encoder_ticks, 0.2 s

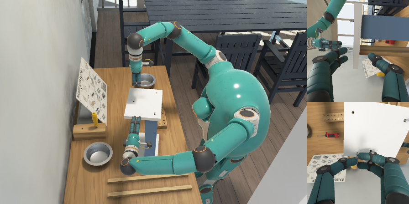R joints 133 39 -95 63 -53 99 141, 498 -55 461, 0 0 -100, 1 100 0, 0, tips 0 -9 129, 12 8 131, -12 5 130. L joints 98 63 -107 69 25 84 66, 508 135 368, -22 -98 0, 0 0 -100, 49, tips 0 33 145, 12 -33 147, -12 -32 147. Torso joints 478. Base. Camera 566 958 1283, -11 -72 -68, -99 12 4
3560,2496,972,2760,1441,3176,3647,0,0,-9,129,12,8,131,-12,5,130,3158,2762,832,2831,2332,3000,2804,49,0,33,145,12,-33,147,-12,-32,147,478,0,0,2048

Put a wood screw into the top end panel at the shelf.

3553,2418,967,2662,1439,3179,3660,0,0,-8,129,12,5,129,-12,5,130,3159,2762,832,2832,2332,2998,2804,49,0,33,145,12,-33,147,-12,-33,147,479,0,0,2048
